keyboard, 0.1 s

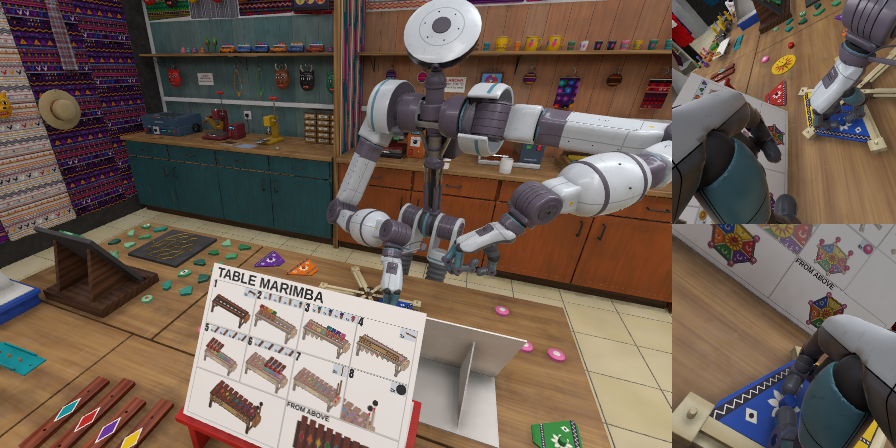R 186 723 882, -1 100 -3, -28 -4 -96, 5, tips 24 40 133, 27 74 135, 9 56 81. L 362 513 765, 1 100 0, 100 -1 -2, 24, tips 24 -27 133, 25 -89 135, 9 -54 93. Base. Camera 1536, 0 43 90, 100 -1 0

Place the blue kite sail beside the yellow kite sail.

R> r2 z7 thumb 0 -4 0 index 0 5 0
